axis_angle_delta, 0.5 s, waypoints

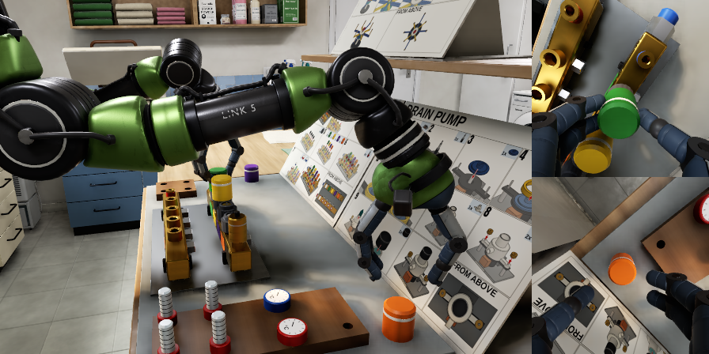R 683 -339 107, 0 0 -100, -83 56 0, 54, tips 0 -36 146, 12 35 146, -12 35 146. L 511 97 123, -2 -2 -100, 90 43 -3, 30, tips 0 24 144, 12 -23 146, -12 -23 146. Base. Camera 404 -755 377, 23 93 -30, 97 -25 -2

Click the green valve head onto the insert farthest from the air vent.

right position: -0.1 0.0 0.0; gripper: 5.4; thumb: 0.0 0.0 0.0; index: 0.0 0.0 0.0; middle: 0.0 0.0 0.0
left position: 0.0 -0.1 0.5; rotation: 0.17 -0.98 0.03 0.1; gripper: 3.7; thumb: 0.0 0.4 0.0; index: 0.0 -0.4 0.0; middle: 0.0 -0.4 0.0
base: 0.0 0.0 0.0
